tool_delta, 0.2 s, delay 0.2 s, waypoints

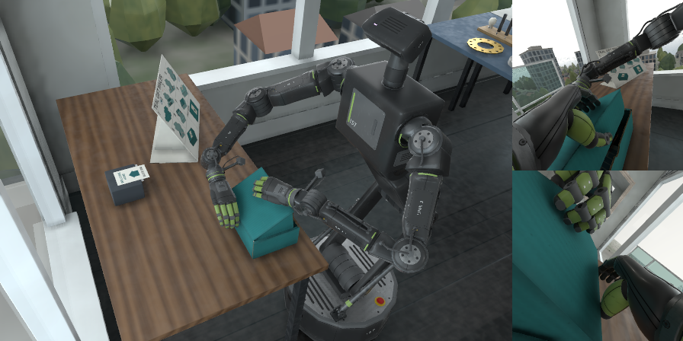R -45 1081 961, 15 91 -39, 33 -42 -84, 56, tips 13 11 124, 21 82 126, 4 82 125, -12 82 121, -28 84 109. L 81 998 1022, -19 79 58, 86 42 -29, 58, tips 17 -8 125, 21 -82 125, 4 -81 126, -12 -82 122, -28 -85 109. Base. Camera 1134, 2 66 75, 100 -3 0

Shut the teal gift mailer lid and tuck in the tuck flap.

R501500501500500500499t502501500i500499500m500499500r500501500l500502501 L494515522510486514484t494492500i500500500m500500500r500500500l500500500 B500500500
